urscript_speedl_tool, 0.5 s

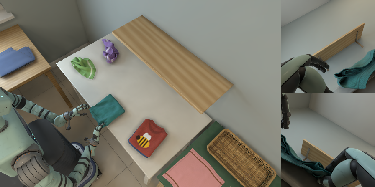R -256 1264 508, 52 10 85, 8 -99 7, 4, tips 13 26 105, 14 42 105, 6 43 108. L -385 1262 612, 86 38 33, -31 92 -26, 72, tips 12 3 105, 17 -81 106, 3 -81 105. Base. Camera 1276, 0 86 51, 100 0 0

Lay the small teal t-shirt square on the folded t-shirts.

speedl(in_tool([0.000, 0.000, 0.000, 0.00, 0.00, 0.00]), a=5) # right
rq_move(255) # right
set_thumb([0.000, 0.000, 0.000]) # right
set_index([0.000, 0.000, 0.000]) # right
set_middle([0.000, 0.000, 0.000]) # right
speedl(in_tool([0.028, 0.021, 0.008, 0.36, 0.00, 0.11]), a=5) # left
rq_move(28) # left
set_thumb([0.000, 0.000, 0.000]) # left
set_index([0.000, 0.000, 0.000]) # left
set_middle([0.000, 0.000, 0.000]) # left
set_base([0.000, 0.000, 0.000])
